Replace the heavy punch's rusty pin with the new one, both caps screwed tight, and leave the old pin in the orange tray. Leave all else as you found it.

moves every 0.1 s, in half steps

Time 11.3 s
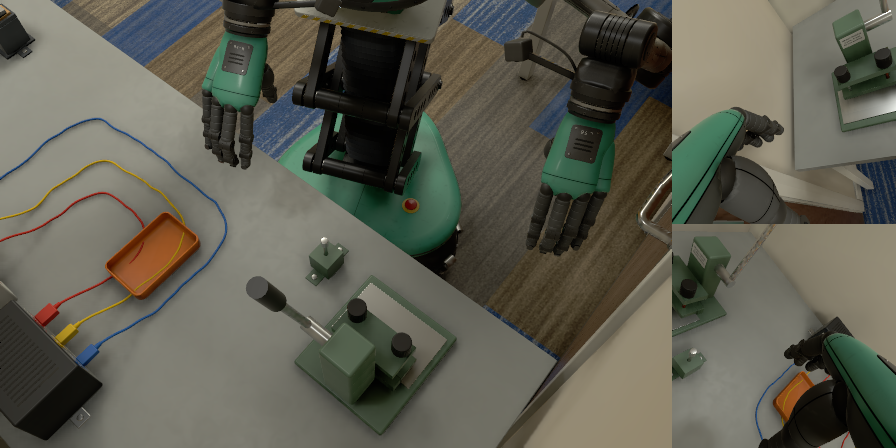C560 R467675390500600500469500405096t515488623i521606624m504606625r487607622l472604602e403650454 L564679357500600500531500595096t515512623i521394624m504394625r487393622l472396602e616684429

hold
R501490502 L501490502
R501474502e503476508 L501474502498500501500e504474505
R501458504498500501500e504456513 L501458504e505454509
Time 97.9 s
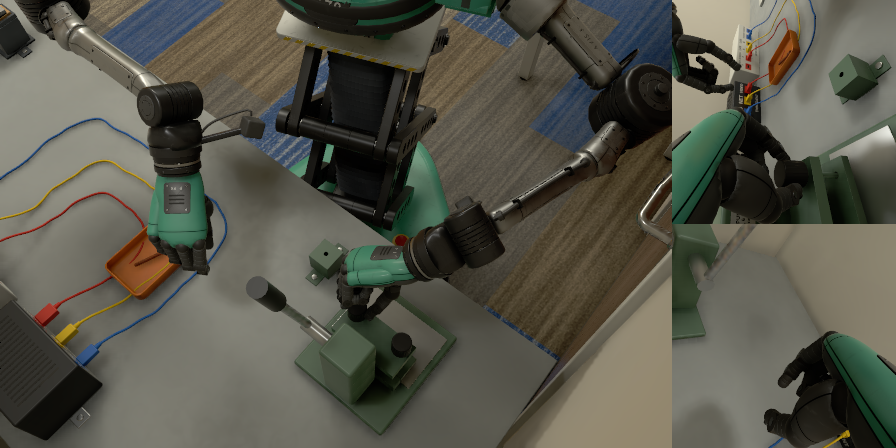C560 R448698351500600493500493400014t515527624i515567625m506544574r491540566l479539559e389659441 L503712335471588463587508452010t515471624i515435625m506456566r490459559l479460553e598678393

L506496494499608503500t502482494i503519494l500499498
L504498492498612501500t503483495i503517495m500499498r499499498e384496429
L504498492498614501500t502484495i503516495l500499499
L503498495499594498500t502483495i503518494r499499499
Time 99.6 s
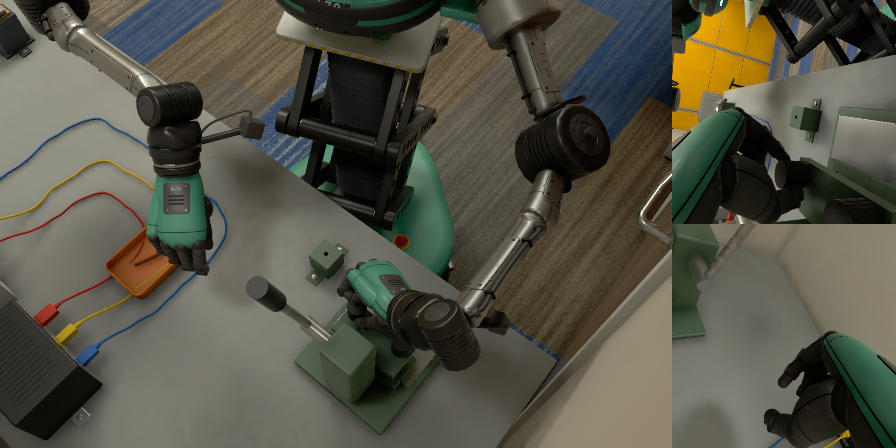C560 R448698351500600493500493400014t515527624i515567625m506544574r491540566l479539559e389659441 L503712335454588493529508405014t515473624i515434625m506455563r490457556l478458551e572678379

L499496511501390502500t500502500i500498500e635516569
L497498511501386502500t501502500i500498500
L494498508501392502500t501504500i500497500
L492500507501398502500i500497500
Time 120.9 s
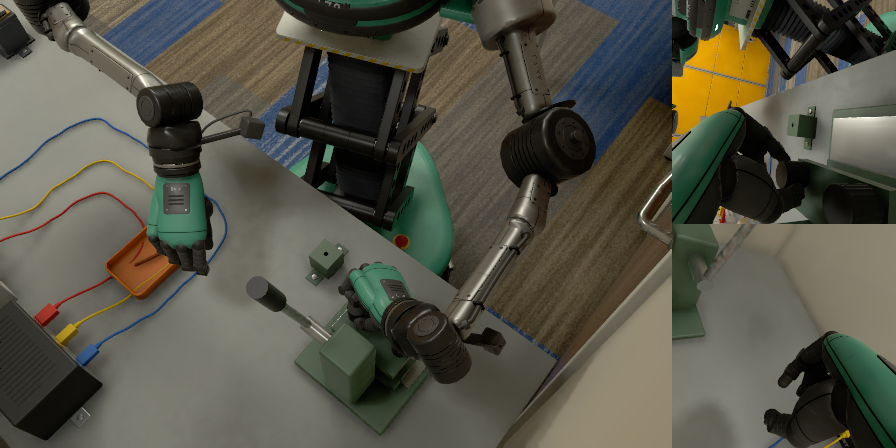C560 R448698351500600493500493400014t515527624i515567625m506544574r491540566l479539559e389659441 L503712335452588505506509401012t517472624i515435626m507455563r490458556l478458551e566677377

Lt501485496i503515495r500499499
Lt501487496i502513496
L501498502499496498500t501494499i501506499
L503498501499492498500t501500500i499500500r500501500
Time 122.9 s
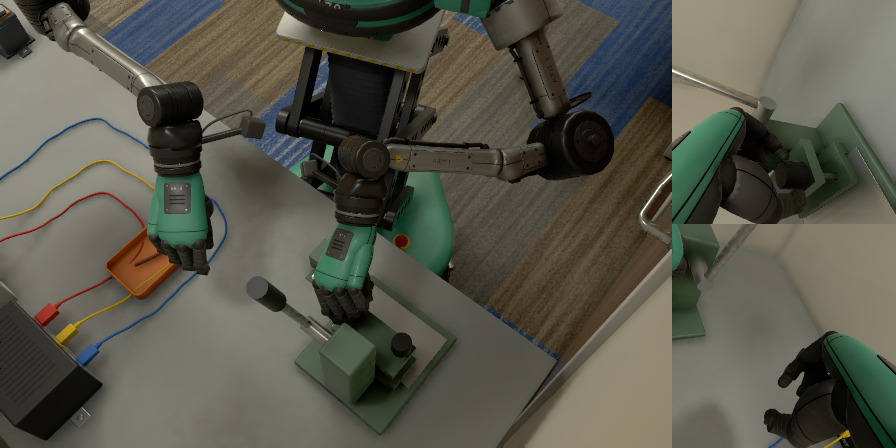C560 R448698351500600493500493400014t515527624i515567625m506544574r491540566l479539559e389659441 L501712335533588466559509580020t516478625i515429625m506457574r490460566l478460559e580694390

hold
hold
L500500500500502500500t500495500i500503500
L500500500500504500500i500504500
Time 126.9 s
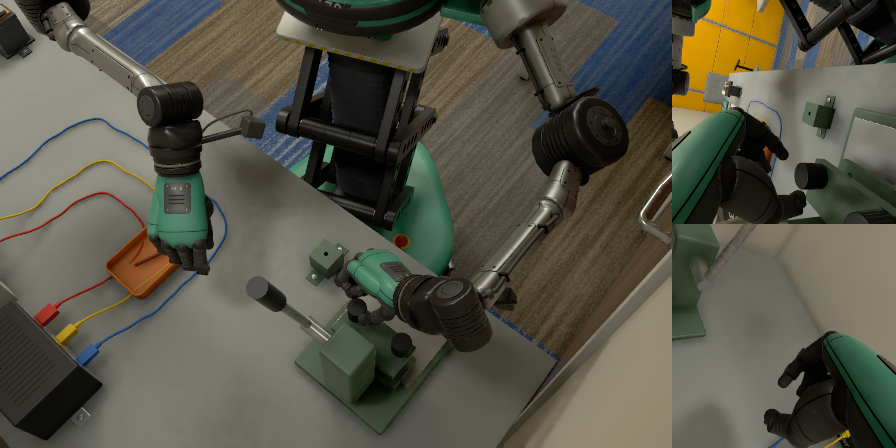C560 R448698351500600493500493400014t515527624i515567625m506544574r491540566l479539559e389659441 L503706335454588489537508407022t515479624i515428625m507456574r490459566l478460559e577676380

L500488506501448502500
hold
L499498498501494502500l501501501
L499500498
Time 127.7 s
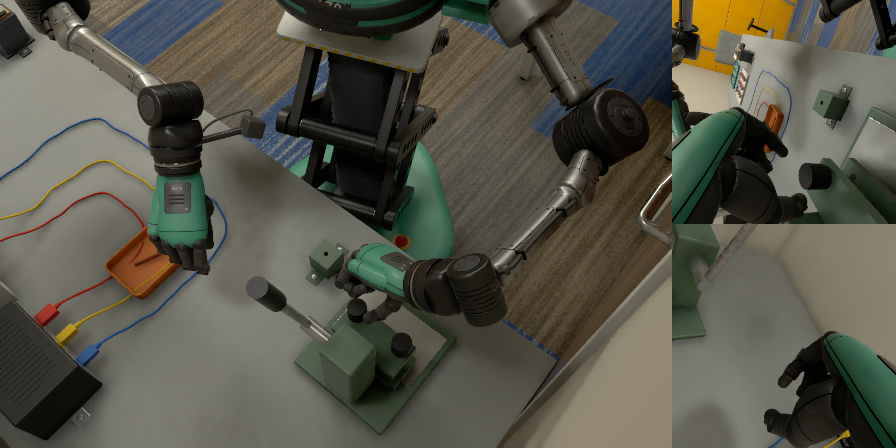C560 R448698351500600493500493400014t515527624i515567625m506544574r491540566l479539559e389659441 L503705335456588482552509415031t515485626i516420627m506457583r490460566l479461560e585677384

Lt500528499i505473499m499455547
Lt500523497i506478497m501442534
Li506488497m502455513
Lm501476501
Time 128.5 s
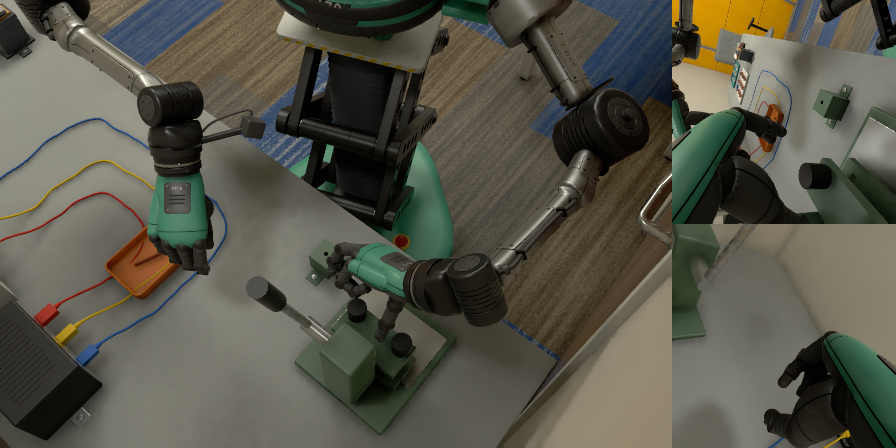C560 R448698351500600493500493400014t515527624i515567625m506544574r491540566l479539559e389659441 L503705335456588482553509416093t515508624i524401626m506400625r490460566l479461560e585677384

L503500501500486500500t500485501i500510500m500512500
L501502502500478500500t500488500i500510499m500512500
L499502504500468500500t500488500i500510500m500512500
L499500504500462500500t500488500i500511500m500512500
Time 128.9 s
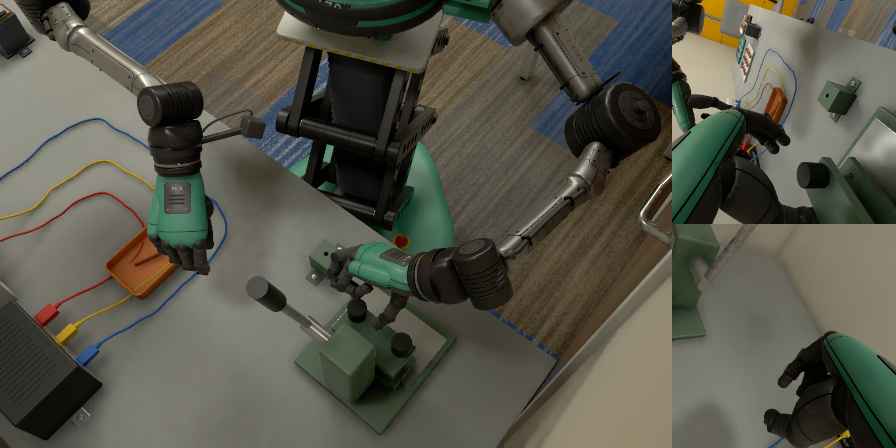C560 R448698351500600493500493400014t515527624i515567625m506544574r491540566l479539559e389659441 L503705335460588474567509426062t515492624i524415625m506415625r490460566l479461560e590677387

L497500505500456500500t500488500i500512500m500512500
L497500505500452500500t500489500i500512500m500511500
L496502506500448500500t500492500i500505500m500505500
L497500503500444500500t500498500i500504500m500503500
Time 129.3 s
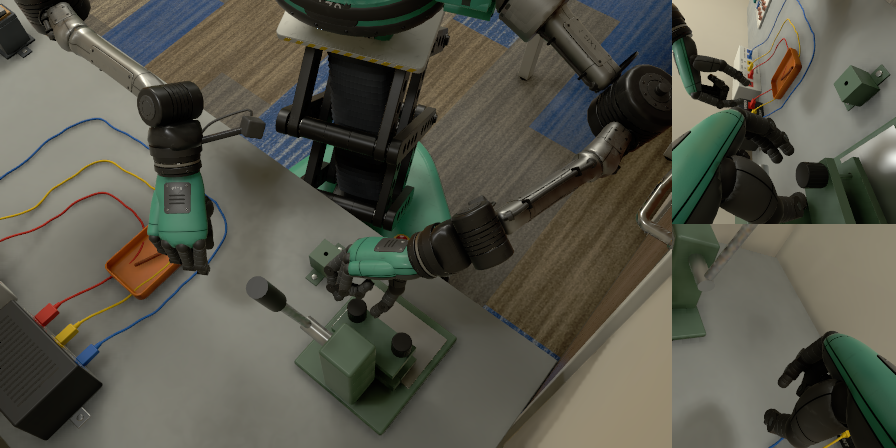C560 R448698351500600493500493400014t515527624i515567625m506544574r491540566l479539559e389659441 L503706335472588462588508454038t515480625i524426626m506427625r490460566l479461560e598675392

L495502504500440500500i500501500
L495502504500438500500t501490498i499508499m500507498r500500499l500499499
L493502504501438502500t500498500i500501500m500501500r500501500l500499500
L495502504501438502500r500501500
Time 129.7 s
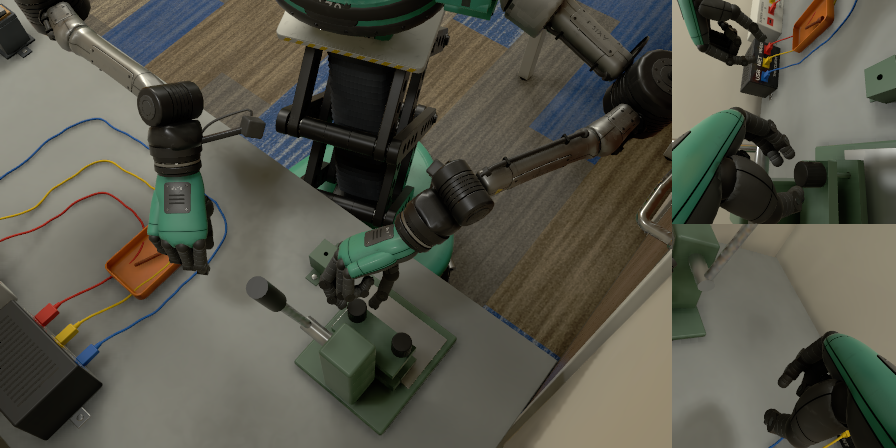C560 R448698351500600493500493400014t515527624i515567625m506544574r491540566l479539559e389659441 L503706336490588453600509495030t515476624i523430625m506430625r490460566l479461559e603672396

L494502502500438500500r500500501
L494500500500438500500r500499500l500501500
L494500500500440500500
L496500499500444500500
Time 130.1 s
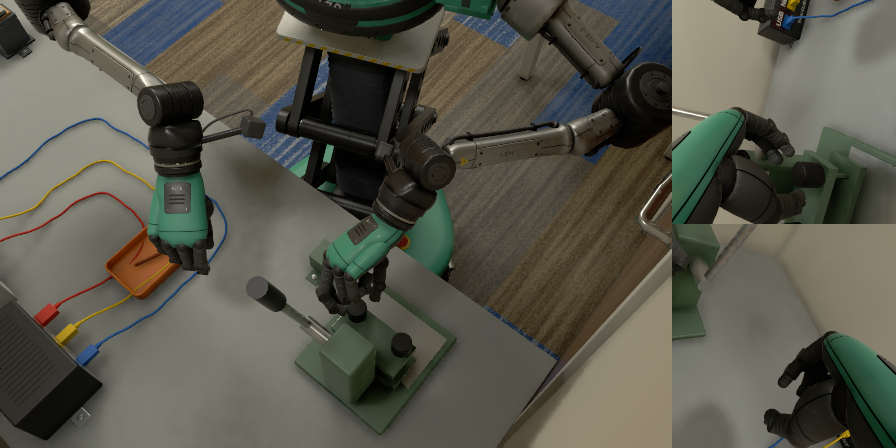C560 R448698351500600493500493400014t515527624i515567625m506544574r491540566l479539559e389659441 L502706336510588454593509536035t515478625i524428626m506428625r490460566l479461560e600676394

L497500497500448500500
L497500497500454500500
L497508499500462500500
L497518499499468498500
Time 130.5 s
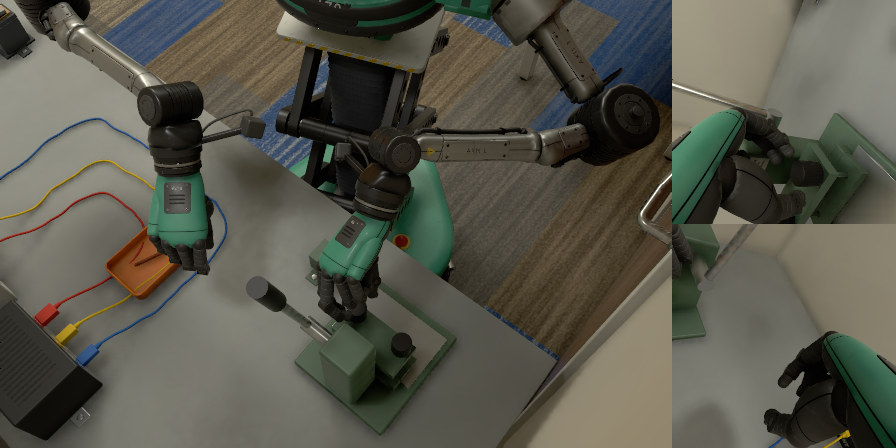C560 R448698351500600493500493400014t515527624i515567625m506544574r491540566l479539559e389659441 L502707336522588458579509560035t515478625i524428626m506428625r490459566l478461560e592682390

L497526499499476498500
L498528501500484500500
L498520501500492500500
hold
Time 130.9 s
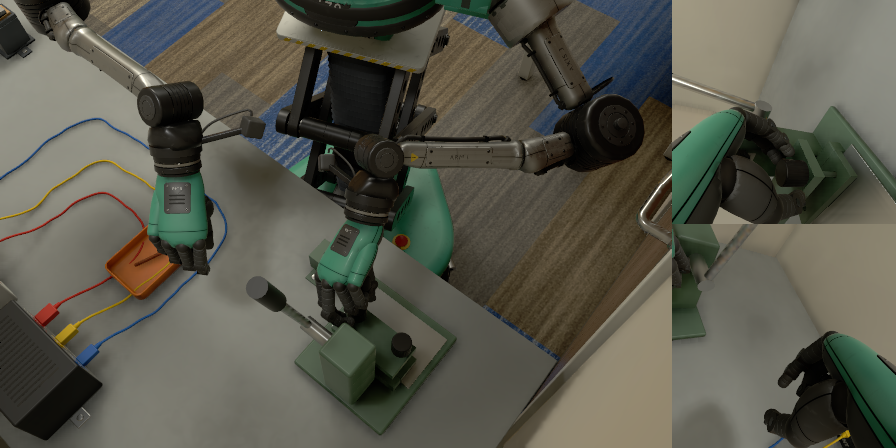C560 R448698351500600493500493400014t515527624i515567625m506544574r491540566l479539559e389659441 L502712336527588461571509570035t515478625i524428626m506428625r490459566l478461560e588685390

hold
hold
Lt500495500i500504500m500504500
L502500499500502500500t500494500i500505500m500505500
L502500499500504500500i500506500m500505500
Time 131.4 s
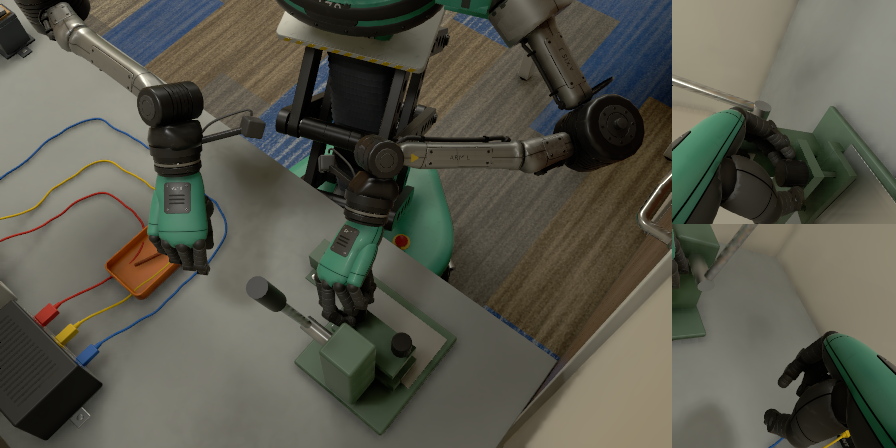C560 R448698351500600493500493400014t515527624i515567625m506544574r491540566l479539559e389659441 L502712336527588461571509570028t515475625i524431626m506431625r490459566l478461560e588685390

L502498499500508500500t500495500i500506500m500505500
L501498502500516500500t500496499i500502499m500502499
L503500503500528500500t502480493i499510497m500510496r500500498l500499498
L506500504500552500500t504465484i498517493m499517492r500500497l501500497
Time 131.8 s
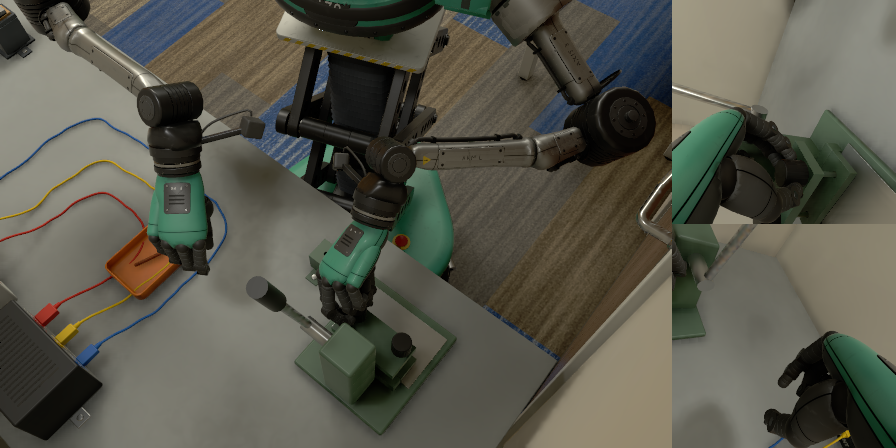C560 R448698351500600493500493400014t515527624i515567625m507544574r491540566l479539559e389659441 L502712336521588457581508558021t515470624i524435625m506434625r490459565l478461559e592683391

L508500504500574500500t505459479i497521492m499521490l501499497
L508500504500584500500t505459479i496523491m499522489r500500497l501499497
L507498502501584502500m500523489r500500497
L506498500501580502500t505462481i497522492m500522490l500500498
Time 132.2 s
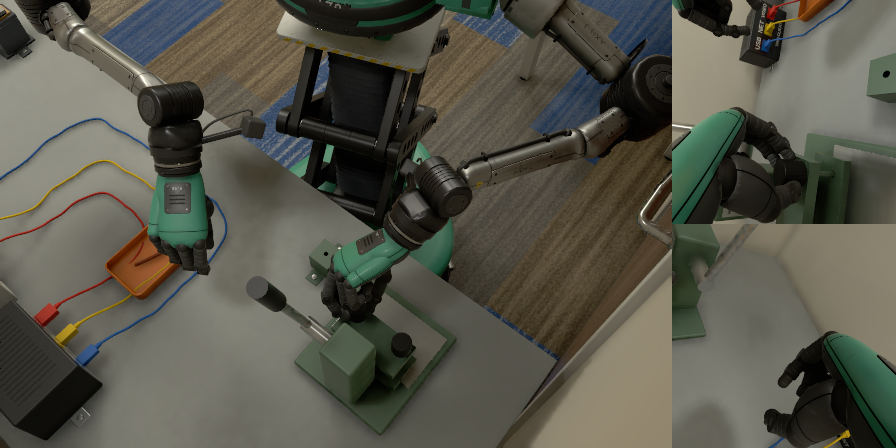C560 R448698351500600493500493400014t515527624i515567625m506544574r491540566l479539559e389659441 L503713336495588453600508505019t515469624i522435625m506434625r490459561l479460555e603674396

L508498497501576502500t505465483i498520493m500520491r500500497l500500498
L508498497501578502500t504469486i499517494m500517492l500500498
L507496496499584503500t503473489i499515495m502514493r500499497l500499498
L505496496499588503500t502477491i499513496m502513494l500499498
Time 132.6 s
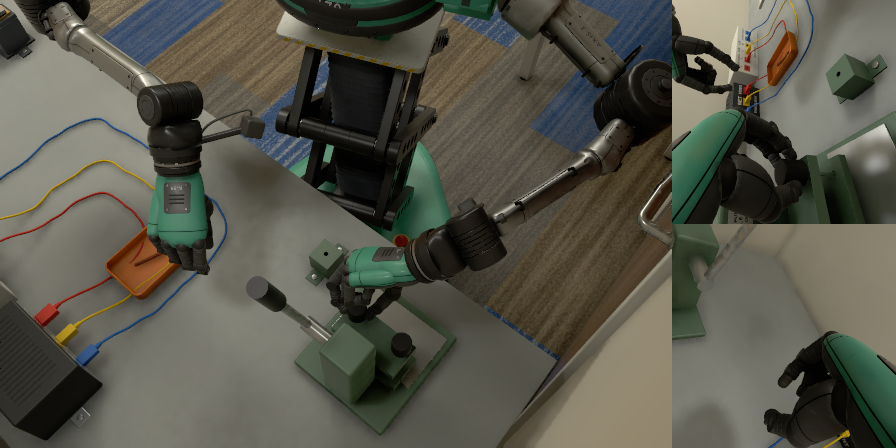C560 R448698351500600493500493400014t515527624i515567625m506544574r491540566l479539559e389659441 L503713335471588463587508451019t516469624i524435625m506434626r490459558l479459553e600675394

L505496496499590503500t501479493m500512495r500499498
L505498496498590501500t500481493i498512496r499499498l500499499
L503498497498588501500t499482494m500511495l500499499e407500442
L503498495500588500500t498481494m500512495r499499499
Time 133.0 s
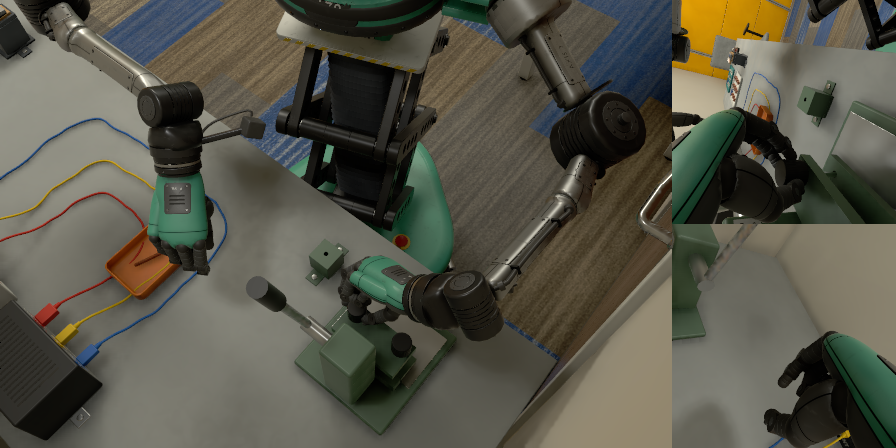C560 R448698351500600493500493400014t515527624i515567625m506544574r491540566l479539559e389659441 L503712335454588487543509410019t519469623i524435625m505434626r490458556l478458551e585678384

L500498494499588498500t497475491i497514496m500515493r500499499
L499498496499568498500t497472489i497516495m500517492
L497500499499534498500t495471488m500519491
L496500501t493473489
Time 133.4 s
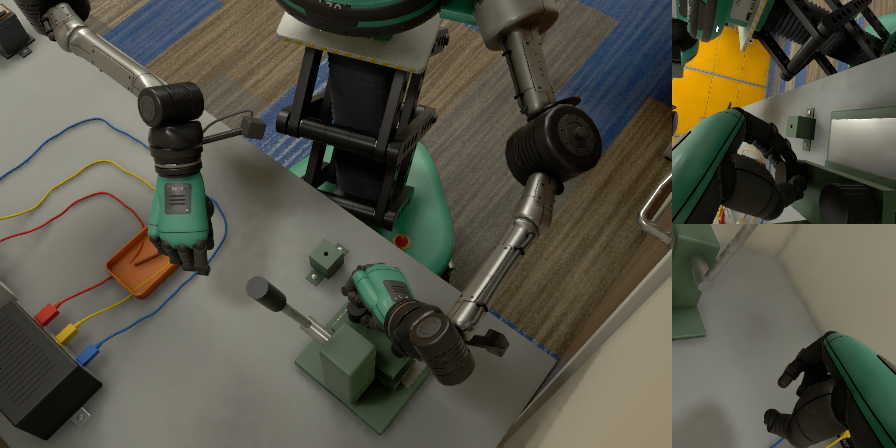C560 R448698351500600493500493400014t515527624i515567625m506544574r491540566l479539559e389659441 L504712335452588505506509401016t522466623i523437625m505434626r490457556l478458551e568675377

Lt491476489i499513495m500518491
L500498500500500500500t490478491i499512496m501517492
Li499511496
L496498501t491478491i498509497
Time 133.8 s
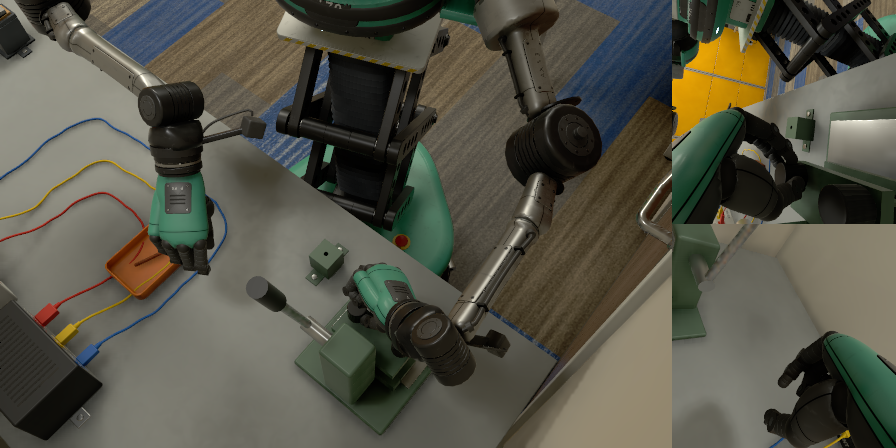C560 R448698351500600493500493400014t515527624i515567625m506544574r491540566l479539559e389659441 L504712335452588505506509401015t520467623i524439624m506433626r490457556l478458551e568675376

Lt491478491i498508497
hold
Lt494487496i499505499m500510496
L492500501t500499500i500501500m500501500
L490502501498498501500t500501500i500499500m500499500
L492502503498496501500t500501500i500499500m500498500
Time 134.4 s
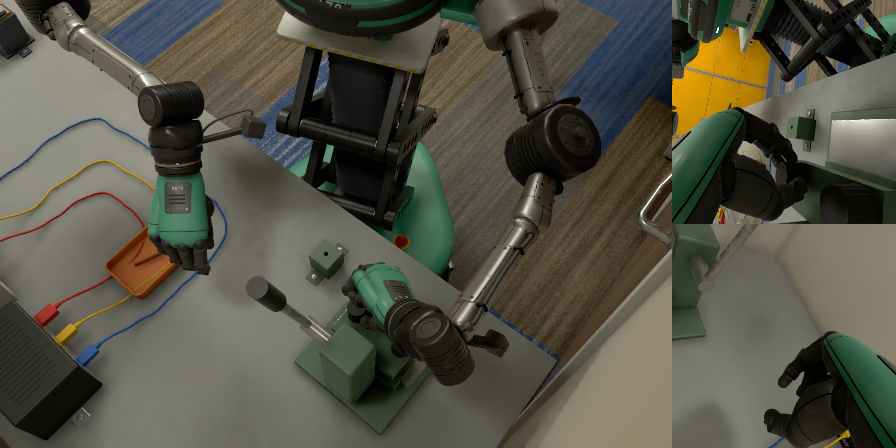C560 R448698351500600493500493400014t515527624i515567625m506544574r491540566l479539559e389659441 L504712335452588505506509401019t522469624i524438625m506432626r490457556l478458551e567675376

L494502502499486498500t498501499i500498499m500498499
L495502504499474498500t498501500i500498500m500497500
L496502506500454500500t496507500i500493500m500495500r500502502l500501501
L499500509500428500500t494508501i499492501m500497500r500502506l501502505
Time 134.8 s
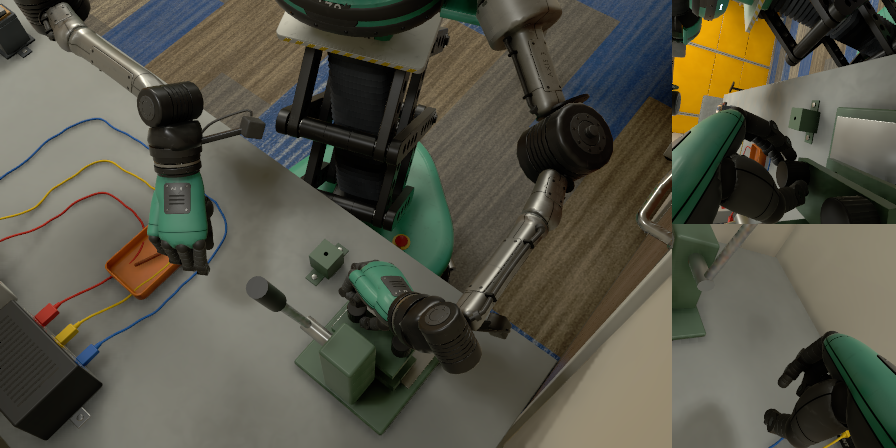C560 R448698351500600493500493400014t515527624i515567625m506544574r491540566l479539559e389659441 L503712335453588496524509403026t521473624i524434625m506429626r490458556l478458551e574677379

L499500509500408500500t492508500i499493500r500500505l500502504e614510557
L499500509500400500500t496503500i500497500r500501504l501502506e614494564
L497500509500400500500r500500502
L495500510500402500500i500501500r500500502l501501504
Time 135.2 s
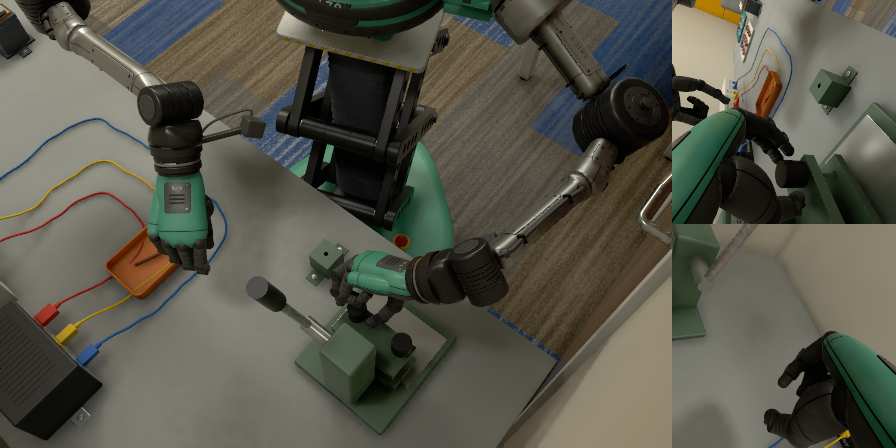C560 R448698352500600493500493400014t515527624i515567625m506544574r491540566l479539559e389659441 L503713335466588468578508438037t514479624i524428625m506428626r490460562l479461557e595677391

L494498508501418502500m500501499r500500502
L496496506499454504500r500500502
L499498503499484503500r500500502
L500500500r500500502
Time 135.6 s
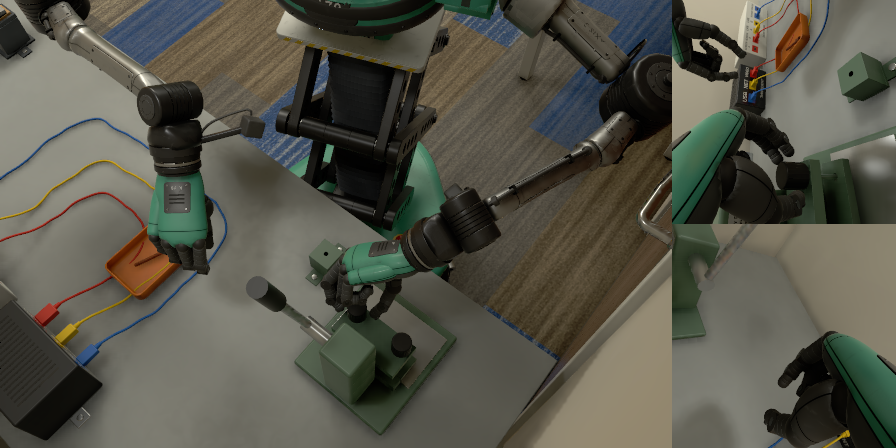C560 R448698352500600493500493400014t515527624i515567625m506544574r491540566l479539559e389659441 L503712336479588457595509471035t515479624i524428625m506429625r490459564l479461559e603674396

hold
Lt500496500i500503500m500504500
L500500500500502500500t500491500i500509500
L502502499500504500500t500491500i500504500m500504500
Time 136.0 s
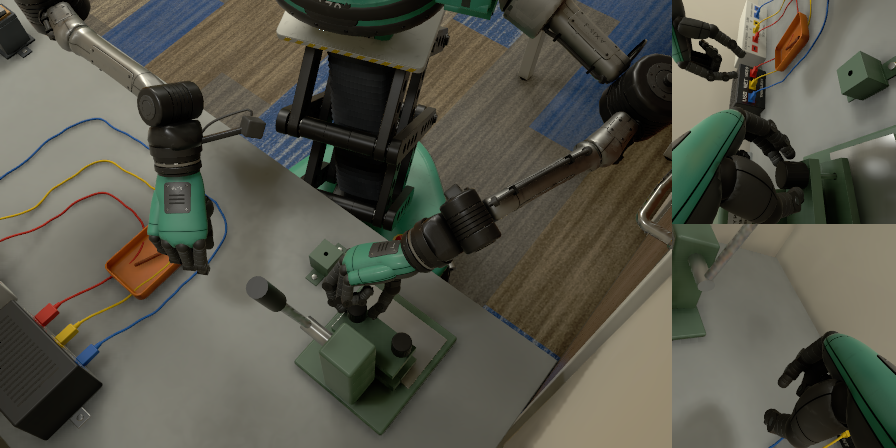C560 R448698352500600493500493400014t515527624i515567625m506544574r491540566l479539559e389659441 L503712336479588457595509471026t515474624i524434625m506432625r490459566l479461560e602674396

L502500499500506500500t500497500i500504500m500504500
L502500499500510500500t500501500m500499500
L501500497500518500500t502488497i499507499m500506498r500500499l500499499
L503500497500532500500t504470488i498514495m499514494r500500497l500500498
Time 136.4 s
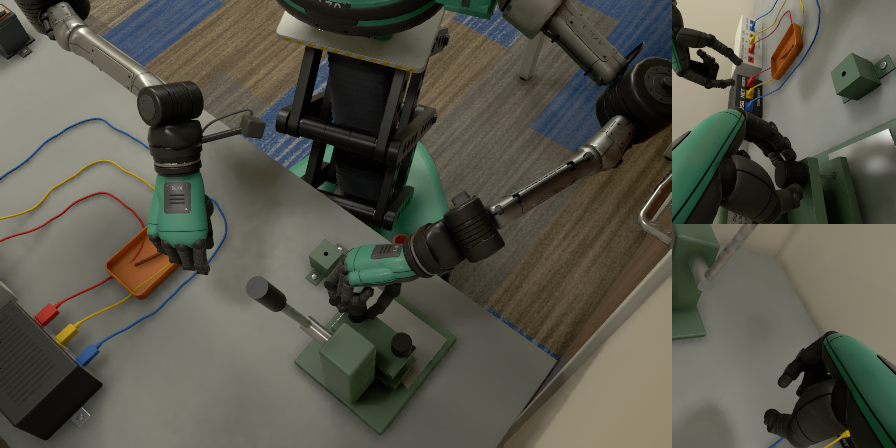C560 R448698352500600493500493400014t515527624i515567625m506544574r491540566l479539559e389659441 L503713335475588460592509462022t515471624i523435625m506433625r490459565l479461559e602675395

L505500496500552500500t506457478i497522491m499522490l501500497
L504500494500568500500t505459479i497522491r500500497l501500497
L503498495498576501500t502465483i497521492m499520491r500500497e434514454
L501498496498578501500t499470487i497519493m499518492l501500497
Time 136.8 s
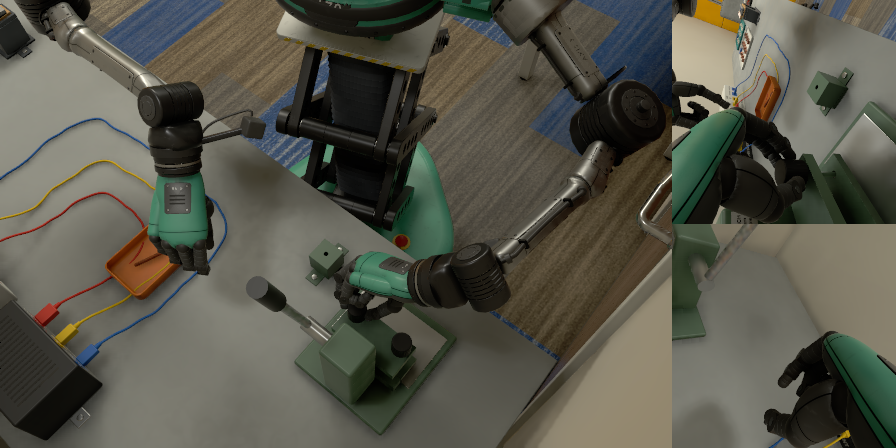C560 R448698351500600493500493400014t515527624i515567625m506544574r491540566l479539559e389659441 L504713335460588475565508424017t521467622i523435625m505434626r490459561l479461556e592678389

L501498496500578500500t497469486i498521492m500519491r500500497l500500498
L501498496500572500500t495468485i498523491m501520490l500500498
L499498498500554500500t493470486i498522491m501519490r500499497l500499498
L497500497498536501500t491474488i497516494m500519490l500499498
